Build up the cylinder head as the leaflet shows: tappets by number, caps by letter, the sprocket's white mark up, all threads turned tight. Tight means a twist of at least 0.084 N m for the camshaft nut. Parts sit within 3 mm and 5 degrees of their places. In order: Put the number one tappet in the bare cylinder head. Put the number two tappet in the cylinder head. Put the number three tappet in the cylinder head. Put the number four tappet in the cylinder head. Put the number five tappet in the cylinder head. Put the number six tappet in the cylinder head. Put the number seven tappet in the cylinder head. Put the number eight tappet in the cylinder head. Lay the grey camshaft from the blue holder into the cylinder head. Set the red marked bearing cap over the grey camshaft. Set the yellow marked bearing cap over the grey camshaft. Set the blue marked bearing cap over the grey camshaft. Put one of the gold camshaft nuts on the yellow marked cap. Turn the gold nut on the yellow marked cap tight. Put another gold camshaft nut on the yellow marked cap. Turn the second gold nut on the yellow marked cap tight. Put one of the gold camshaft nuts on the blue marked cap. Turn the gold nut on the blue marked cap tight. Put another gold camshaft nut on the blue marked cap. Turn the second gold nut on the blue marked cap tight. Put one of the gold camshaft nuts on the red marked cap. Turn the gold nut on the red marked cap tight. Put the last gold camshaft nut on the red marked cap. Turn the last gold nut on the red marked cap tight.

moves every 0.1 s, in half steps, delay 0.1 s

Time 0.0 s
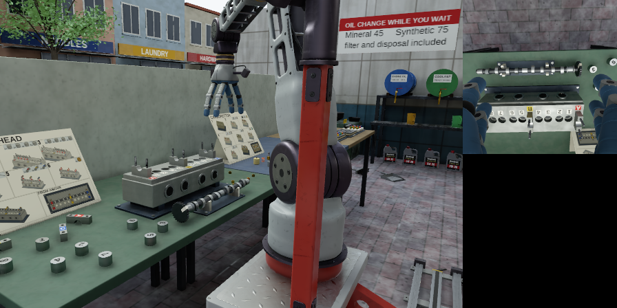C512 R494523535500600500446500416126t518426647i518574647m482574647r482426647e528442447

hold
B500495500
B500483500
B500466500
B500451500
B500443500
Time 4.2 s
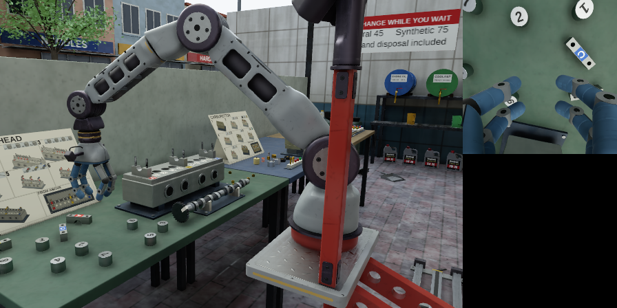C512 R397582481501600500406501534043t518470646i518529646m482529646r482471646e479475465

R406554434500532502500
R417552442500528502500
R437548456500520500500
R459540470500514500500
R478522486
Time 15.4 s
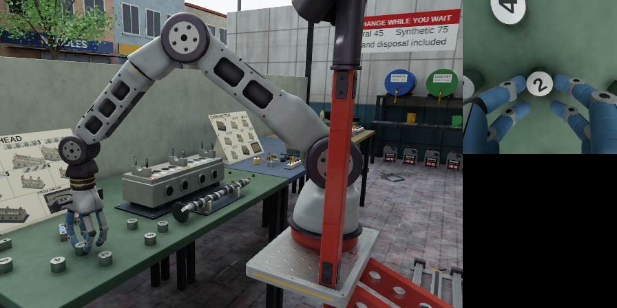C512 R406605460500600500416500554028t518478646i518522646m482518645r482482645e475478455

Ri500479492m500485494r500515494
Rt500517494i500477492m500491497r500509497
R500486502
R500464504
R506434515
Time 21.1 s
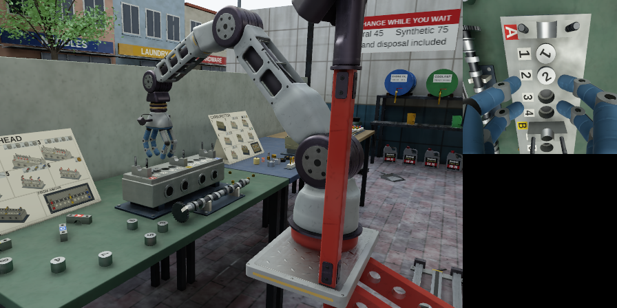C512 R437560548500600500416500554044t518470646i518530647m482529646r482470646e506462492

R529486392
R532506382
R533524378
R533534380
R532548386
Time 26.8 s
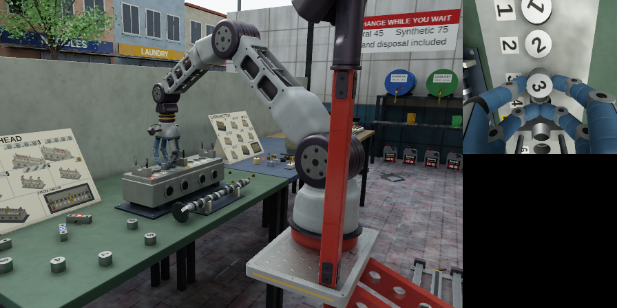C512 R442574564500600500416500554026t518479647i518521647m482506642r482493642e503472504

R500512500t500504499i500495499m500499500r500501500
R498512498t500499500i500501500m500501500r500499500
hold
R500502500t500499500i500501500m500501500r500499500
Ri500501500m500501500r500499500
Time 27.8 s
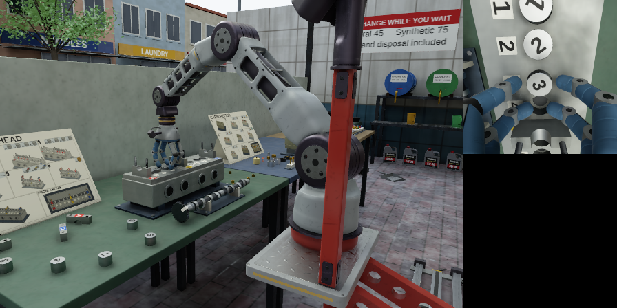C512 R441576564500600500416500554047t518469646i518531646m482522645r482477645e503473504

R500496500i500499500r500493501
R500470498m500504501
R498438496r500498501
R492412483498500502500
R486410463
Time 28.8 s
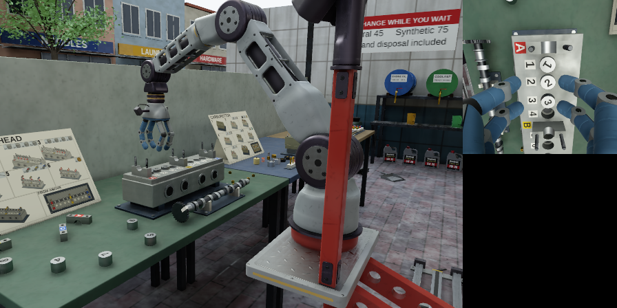C512 R432556539497600496416500554045t518470647i518531646m482530646r482470647e505461488

R454528368492500505500
R454530368492500505500
R454530370492500505500
R454530370492500505500
R454530370492500505500
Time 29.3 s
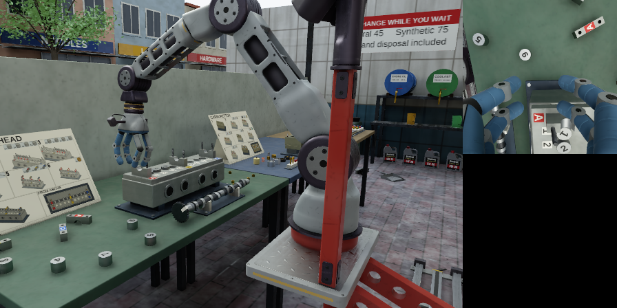C512 R420563506494599491416500554045t518470647i518531646m482530646r482470647e501458476

R452528368494500505500
R452530370494500503500
R454530370492500505500
R454530370492500505500
R454528370492500505500
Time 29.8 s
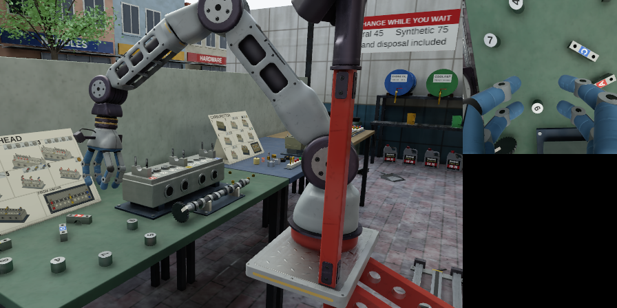C512 R409571473490599486416500554045t518470647i518531646m482530646r482470647e494460463

R452532370492500505500
R454540372492500505500
R455550378494500505500
R461568396494500503500
R471582415494500503500
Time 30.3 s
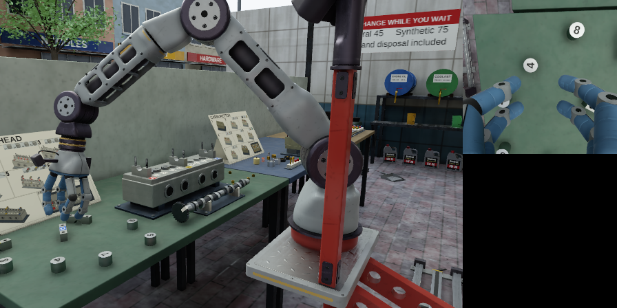C512 R397582442488597481416500554045t518470647i518531646m482530646r482470647e484468451

R480584446
R491570473
R497542492
R500516498
R500502500
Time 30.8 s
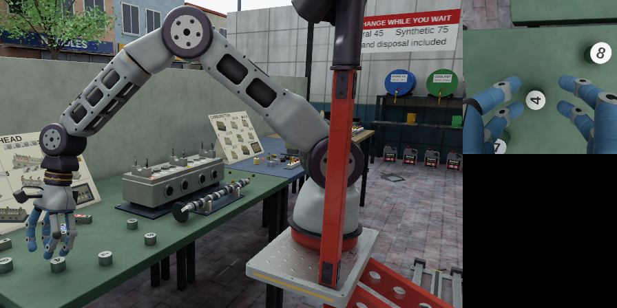C512 R395596434487597479416500554045t518470647i518531646m482530646r482470647e477476448

hold
hold
R506516495
R509532491t500502500i500499500m500499500r500502500
R509540491t500506500i500495500m500495500r500505500
R504532498t500509500i500492500m500492500r500508500
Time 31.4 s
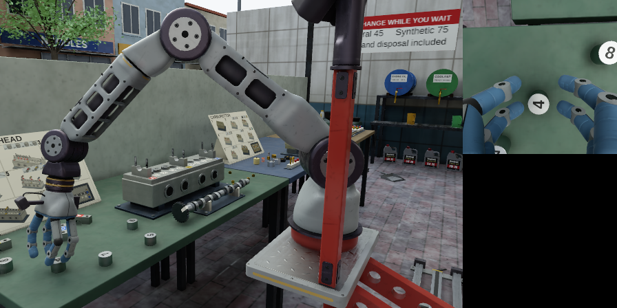C512 R396601433487597479416500554041t518472647i518529646m482529646r482472647e475477447

R500520500t500511500i500489500m500489500r500510500
R500508500t500506500i500490500m500495500r500505500
Rt500504500i500496500m500499500r500501500
Rm500498499r500502499
Rt500505498i500496498m500491497r500509497
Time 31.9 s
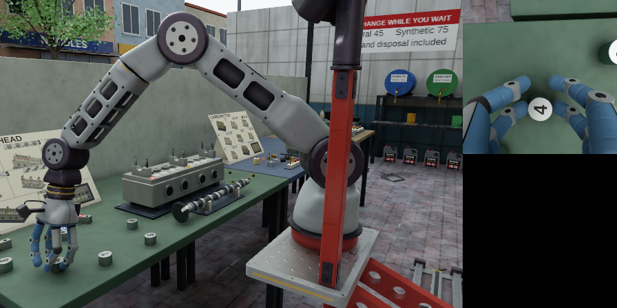C512 R396604432487597479416500554021t518482647i518519646m482523647r482477647e474479447

Rt500510496i500488495m500484495r500516495
Rt500514494i500481492m500477491r500523491
R500486502m500477491r500523491
R500464504t500504498i500493497m500479492r500521492
R506436515t500490505i500511506m500496501r500504501
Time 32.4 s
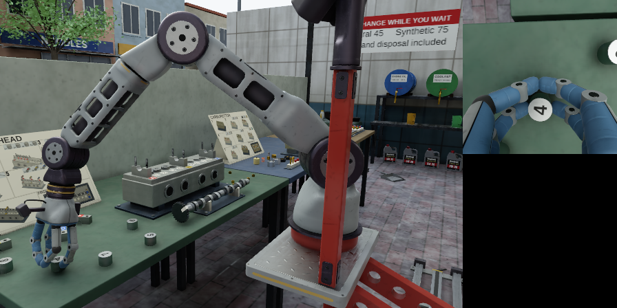C512 R396601433487597479416500554000t518493642i518506641m482521646r482479646e475477447

R512416535m500495501r500505501
R523408560t500491503m500494500r500506500
R529412585m500492499r500508499
R535426605t500499500m500491498r500509498
R541438616500500500500m500490498r500510497
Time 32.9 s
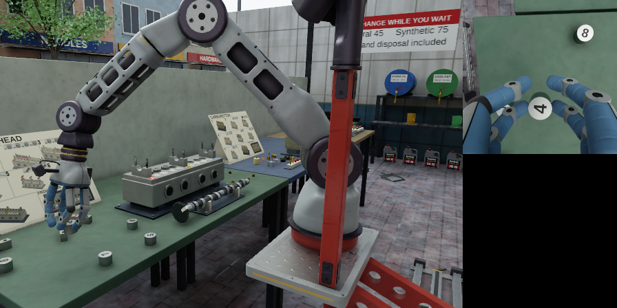C512 R402580449486597479416500554017t518483646i518516647m482522648r482478649e487465455

R543448620m500489497r500511497
R543454622r500512496
R541458622m500488496
R543458622m500487495r500513495
R543456624m500486495r500514495
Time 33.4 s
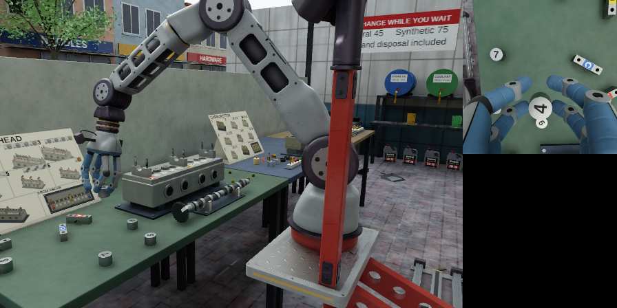C512 R412568480486597479416500554017t518483647i518516647m482521648r482479648e498458468

R543456624m500486495
R541456624m500485495r500515495
R541456622m500484494r500516494
R541456622r500517494
R543456622m500483494r500517493
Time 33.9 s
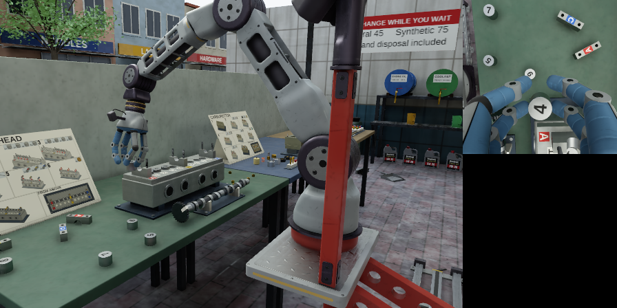C512 R423557511486597479416500554017t518483647i518516647m482521648r482479648e506457480

R543458624m500482493r500518493
R543458624m500481493r500519493
R541458624r500519493
R543462624500500500500m500480492r500520492
R541476622r500521492
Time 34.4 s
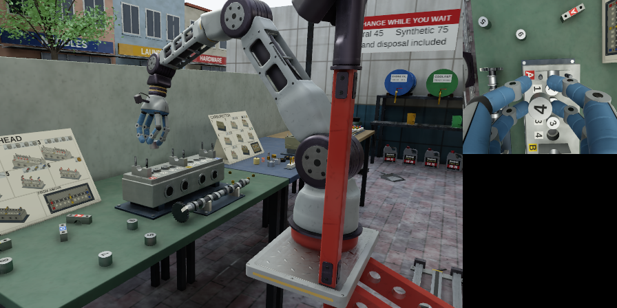C512 R434547542486597479416500554017t518483647i518516647m482521648r482479647e510460493

R541494616m500479492
R533524597m500478491r500522491
R526554574r500523491
R515580545m500477491
R507598523m500476490r500524490
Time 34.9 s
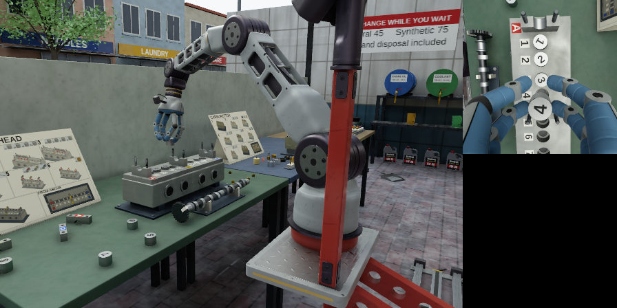C512 R442555564486597479416500554017t518483647i518516647m482521647r482479647e510470507

R503594508r500525490
R500578500m500475490
R500546498r500526489
R500522498m500474489r500527489
R500504500m500473489
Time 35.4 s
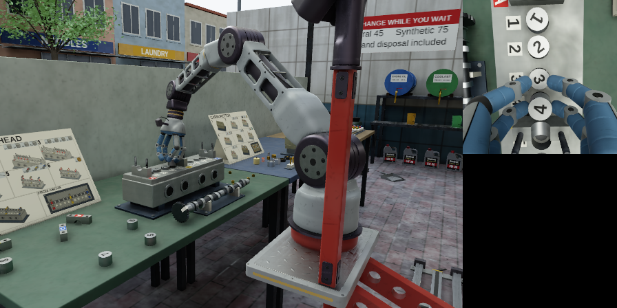C512 R442571565486597479416500554017t518483647i518516647m482521647r482479647e507475511

Rm500473488r500528488
Rm500472488r500529488
hold
R500500500m500471487r500530487
R500502500m500470487
R502504500r500531487
R502506500m500469486r500531486
R500508500r500532486
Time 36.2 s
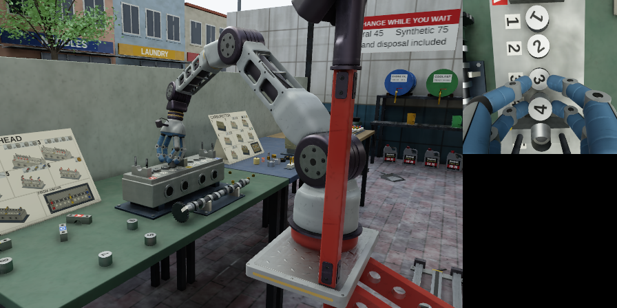C512 R442572565486597479416500554017t518483647i518516647m482521647r482479647e507475511

R500512500m500468485r500532485
R500514500t500497500i500503500m500470486r500530486
R500514500t500494500i500507500m500474487r500527487
R498510500t500491500i500510500m500478488r500523488
R500504500t500490500i500511500m500482489r500519489
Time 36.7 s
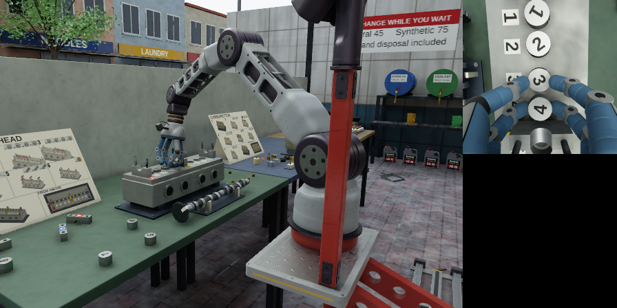C512 R442575565486597479416500554028t518478647i518522647m482521646r482479647e507476512

R500502500m500484491r500517490
Rt500496500m500485492r500515491
R500500500m500487494r500513493
Rm500488495r500512495
Rm500489496r500510496
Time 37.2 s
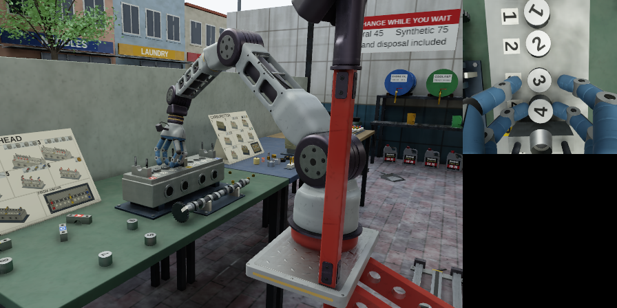C512 R442575565486597479416500554043t518470647i518530647m482522644r482479643e506476512

Rm500491498r500509498
Rm500492498r500507498
Rm500494499r500506499
Rm500495500r500504500
Rm500496500r500503501
Rm500498500r500501501
Rm500499500r500500501
Rm500501501r500499501
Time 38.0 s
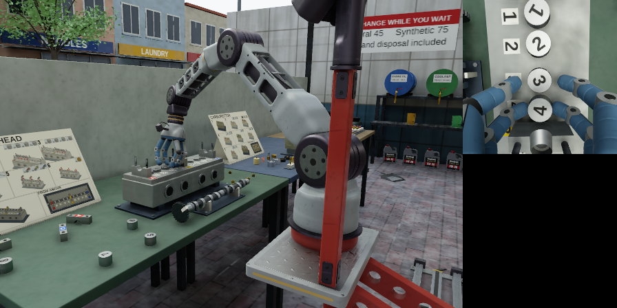C512 R442575565486597479416500554043t518470647i518530647m482522645r482477645e506476512

Rm500502501r500498501
Rm500503501r500497501
Rm500504501r500496501
Rm500505501r500495501
Rm500506501r500494501
Rm500506500r500494500
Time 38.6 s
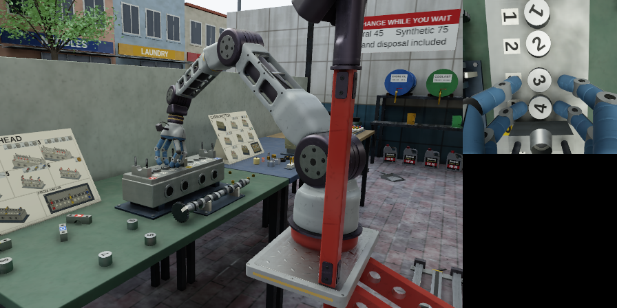C512 R442575565486597479416500554043t518470647i518530647m482526646r482474646e507476512

Rr500494500
Rm500505500
R500480496
R501448492
R501426472502500500500m500500501r500500501
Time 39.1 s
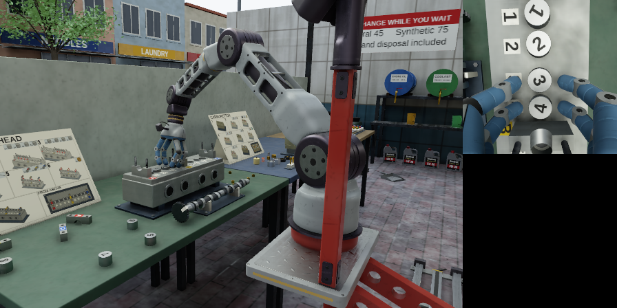C512 R442573565487597479416500554043t518470647i518530647m482532646r482468646e507474510

R502430445504500498500m500498500r500502500
R502448409506500495500
R506470383507500493500m500498500
R506494365509500493500
R507510360509500493500
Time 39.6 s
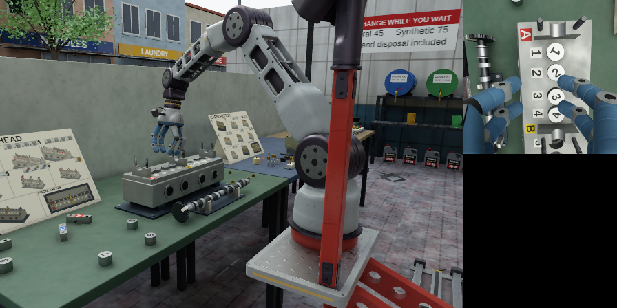C512 R443560545490598484416500555043t518470647i518530647m482531647r482470646e512458492

R507518360509500493500
R507520360507500493500
R505520363508500495500
R505520363508500495500
R505526363509500493500
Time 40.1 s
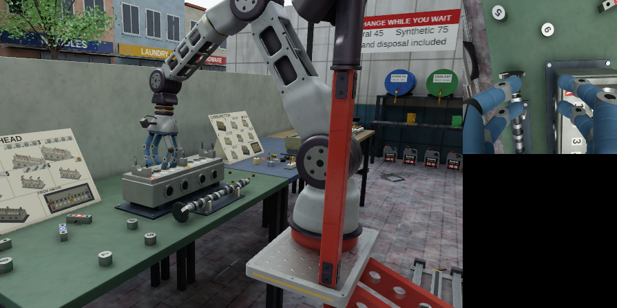C512 R445564511494600492416500555043t518470647i518530647m482530647r482470646e516449472

R506536367509500493500
R505556379507500493500
R505576395506500495500
R504596423
R503608451502500498500
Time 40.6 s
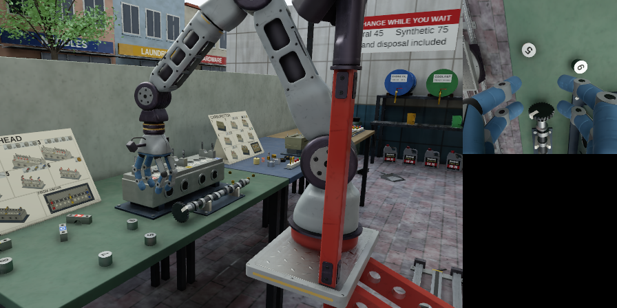C512 R446578480499600500416500555043t518470647i518530647m482530647r482470646e510450462

R502600478
R499582492
R500548500
hold
R500502500
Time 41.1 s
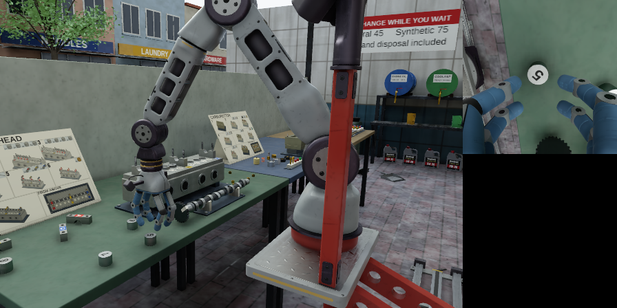C512 R446597476500600500416500555043t518470647i518530647m482530647r482470646e499457463

hold
hold
R502518498
R504534498t500502500i500498500m500498500r500502500
R504540498t500506500i500494500m500494500r500505500
R502530500t500509500i500491500m500491500r500508500
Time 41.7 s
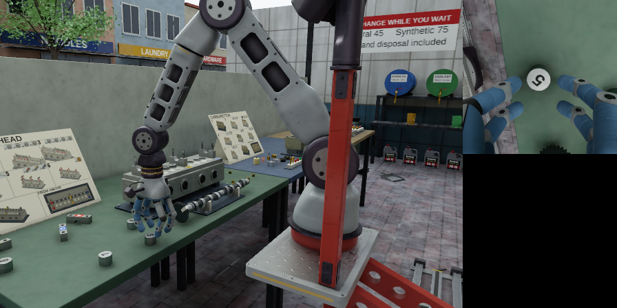C512 R447603476500600500416500555040t518473647i518528647m482528647r482471646e496459464

R500518500i500489500m500489500r500510500
Rt500506500i500494500m500495500r500505500
Rt500501500i500500499m500495500r500505500
Rt500504499i500494498m500496499r500503499
Rt500510496i500484495m500488496r500512496
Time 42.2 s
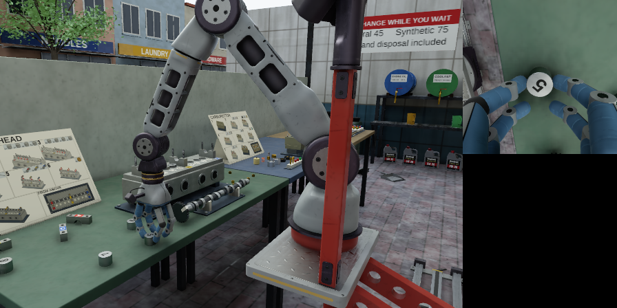C512 R447605476500600500416500555029t518478647i518523647m482518647r482481646e494460464

Rt500516494i500476491m500481492r500519492
Rt500518493i500474490m500481491r500519492
R500494504t500518493i500474490m500486494
R501484510m500491496r500508497
R503472526t500517494i500476491m500493497r500507498
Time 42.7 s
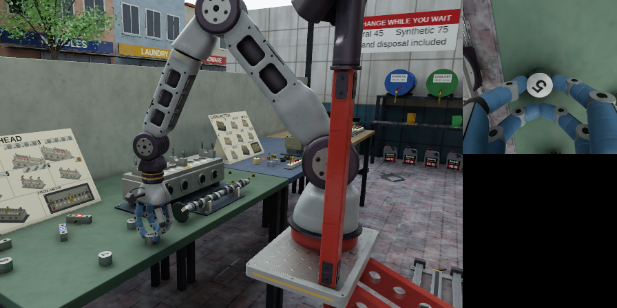C512 R447604476500600500416500555026t518479647i518521647m482505642r482493641e495460465

R503462548i500477491m500494497r500506498
R504452574t500516495i500478492m500495498
R506444596t500515495r500505498
R510438610t500514495i500480493m500496499r500504499
R510438616t500513495i500481493m500497499r500502499
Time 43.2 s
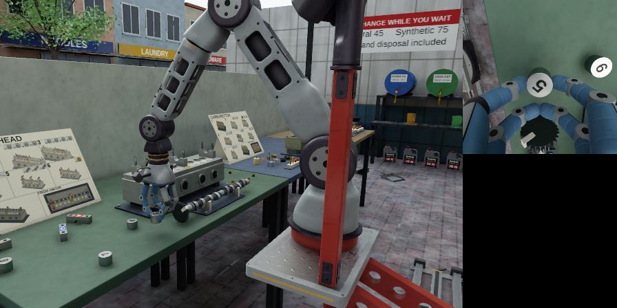C512 R448591496500600500416500555026t518479647i518521647m482506642r482493642e504455472

R511438618i500482494m500498499r500501499
R509438618t500511496i500483495m500499500r500500499
R509438620i500484495r500501500
R509438620m500500499r500501500
R511438618m500500499r500501500
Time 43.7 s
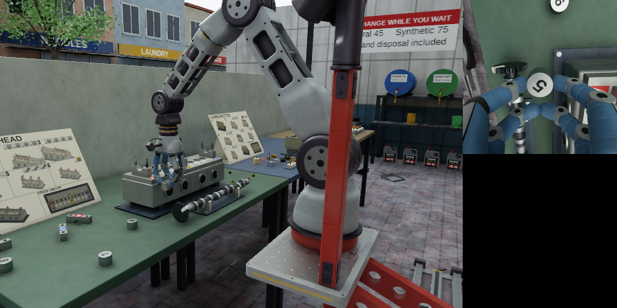C512 R451576525500600500416500555026t518479647i518522647m482506643r482492643e512454482

R511438618
R509440618
R509440618i500483494m500498499
R509440618t500512496i500482494r500502499
R509440620
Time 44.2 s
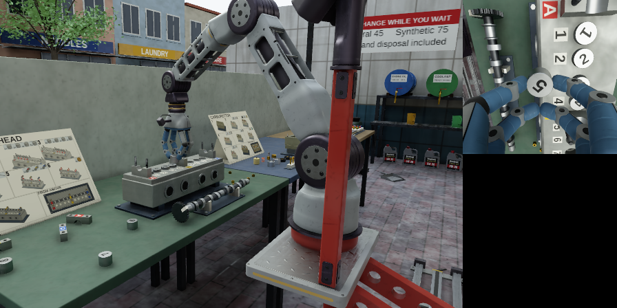C512 R454560555500600500416500555026t518479647i518522647m482506642r482492643e514458494

R509450620
R509466618
R509492604
R507520584
R504550558
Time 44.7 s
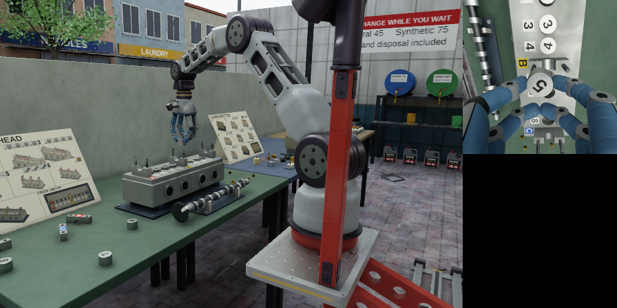C512 R456554582500600500416500555026t518479647i518522647m482506642r482492642e512470509

R502576534
R501582514
R500570504
R500544500
R500520500
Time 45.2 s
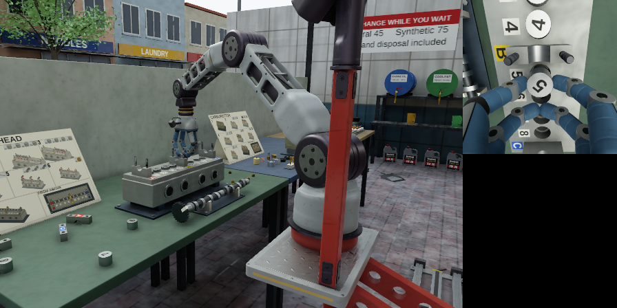C512 R456571587500600500416500555026t518479647i518522647m482506642r482492642e510477515

hold
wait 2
R500502500
R500506500
R500510498
R500512498
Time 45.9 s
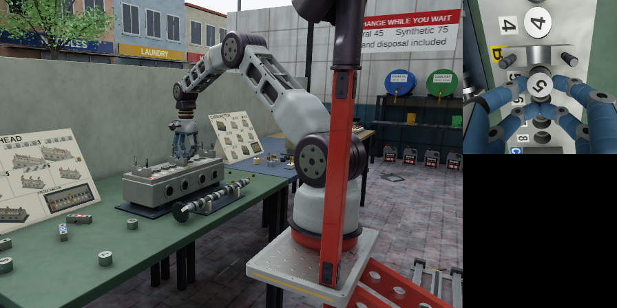C512 R456573587500600500416500555026t518479647i518522647m482506642r482492642e509477515

R500512500
R500512500t500509497i500487496m500499500r500501500
R500512500t500503499i500495499
R498510500t500499500i500501500m500501500r500499500
R500506500
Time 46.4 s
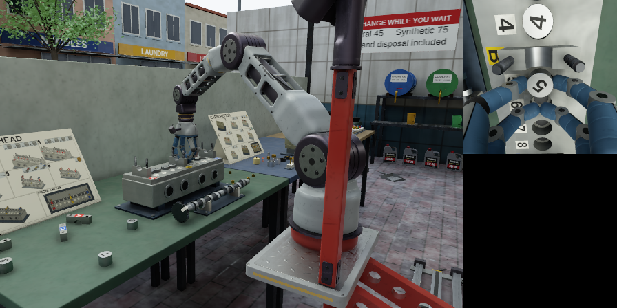C512 R456576587500600500416500555028t518479647i518522647m482507642r482492643e509478516

Rt500499500m500501500r500499500
Ri500501500m500502500r500498500
Rt500497500i500503500m500503500r500496500
R500502500t500493500i500507500m500511502r500489502
Rt500492499i500511499m500518503r500483503
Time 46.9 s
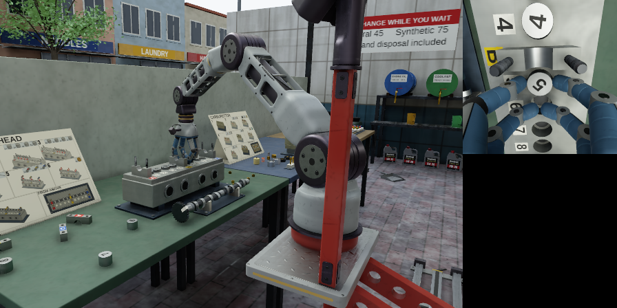C512 R456576587500600500416500555032t518476647i518524647m482509642r482489643e509478516

Rt500495499i500512499m500517503r500484503
Ri500510499m500513502r500489502
R500498500i500506500r500494501
R500474498t500501500i500501501m500504501
R497442494i500496501
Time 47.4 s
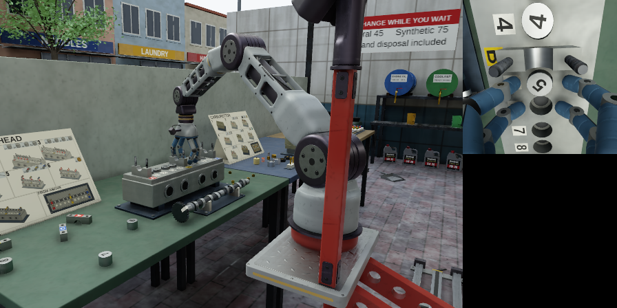C512 R456576587500600500416500555051t518469646i518536646m482528646r482472646e509478515

R492416479i500494501
R485410457
R474420426i500497500
R465442399
R459472380
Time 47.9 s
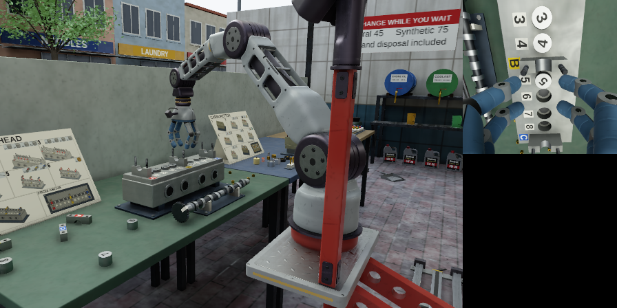C512 R452557576500600500416500555044t518470646i518531647m482530646r482471646e511466504

R456490370
R456504368
R456506368
R456508368
R454510368
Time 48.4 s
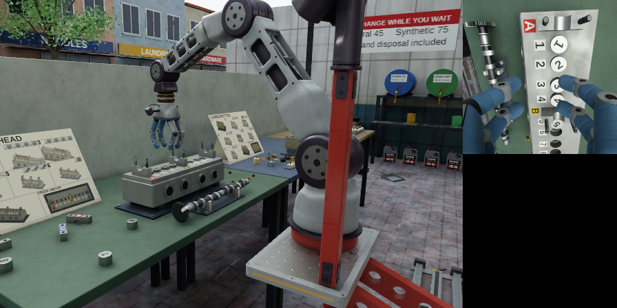C512 R441555543500600501416500555044t518470646i518531647m482530646r482471646e510457486

R456514370
R456520372
R459538380
R462560391
R471590419
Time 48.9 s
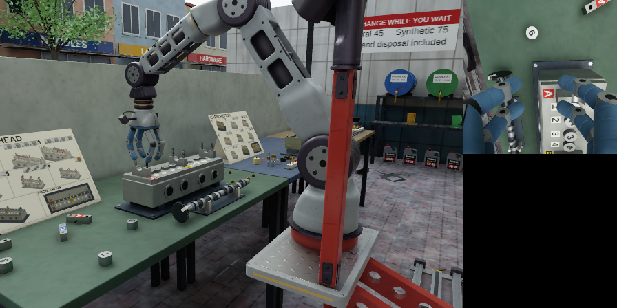C512 R430561512500600501416500555044t518470646i518531647m482530646r482471646e505455474

R482608446
R491622473
R497620488
R500604498
R500580500
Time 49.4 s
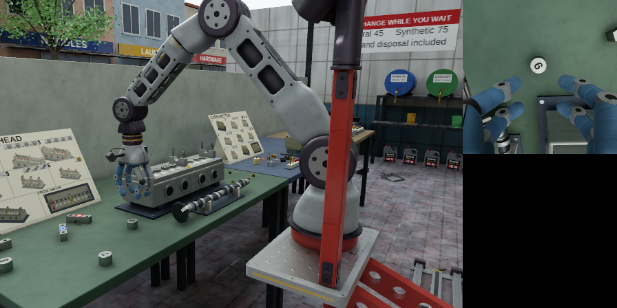C512 R427589501501600500416500555044t518470646i518531647m482530646r482471646e492465475

R500546502
hold
R500502500
hold
R500500500
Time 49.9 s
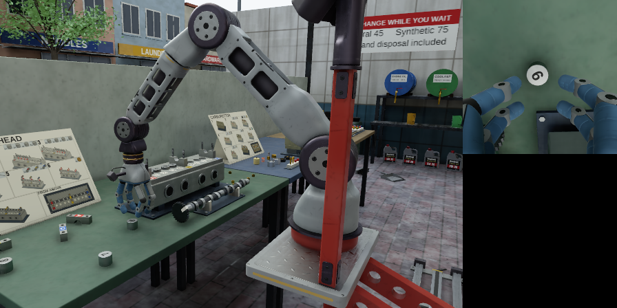C512 R427598501500600500416500555044t518470646i518530647m482530646r482471646e489468476

R500504500
R502522498
R504536496t500502500i500497500m500498500r500502500
R502538496t500506500i500493500m500494500r500505500
R502528498t500509500i500490500m500491500r500509500
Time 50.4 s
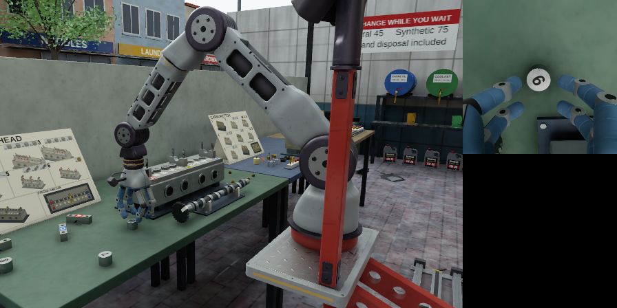C512 R427603501500600500416500555040t518473646i518528647m482528646r482472646e487470477

Rt500511500i500489500m500489500r500511500
R500504500t500503499i500494498m500495499r500505499
Rt500507497i500487495m500489496r500511496
Rt500513495i500478491m500483493r500517493
Rt500515495i500478492m500482493r500517493
